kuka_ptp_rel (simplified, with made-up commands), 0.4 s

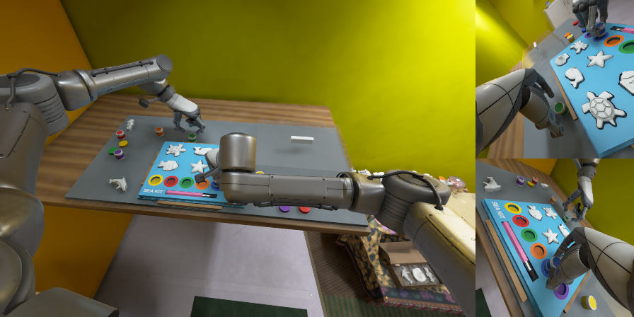R joints 66 14 -77 108 32 -77 67, 503 192 54, 0 0 -100, 77 64 0, 13, tips 16 30 122, 18 70 123, 7 49 68, -11 47 60. L joints 68 61 -71 67 126 -66 -72, 693 363 55, 0 0 -100, -17 99 0, 26, tips 15 -22 122, 17 -80 124, 7 -47 80, -11 -44 71. Torso joints 670. Base. Head 15 46. Camera 116 24 573, 68 18 -71, 26 -96 0

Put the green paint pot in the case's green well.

R: PTP_REL {A1 -1.25, A2 -0.17, A3 -0.97, A4 -1.10, A5 -1.43, A6 1.27, A7 -0.22}
R: GRIP(0.0)
R: SET_thumb({thumb_x 0.0, thumb_y -0.9, thumb_z 0.9})
L: PTP_REL {A1 -1.85, A2 -1.60, A3 0.51, A4 -1.67, A5 -0.75, A6 0.82, A7 -1.46}
L: GRIP(13.5)
L: SET_thumb({thumb_x 0.5, thumb_y -4.1, thumb_z 0.0})
L: SET_index({index_x 0.0, index_y 5.6, index_z 0.0})
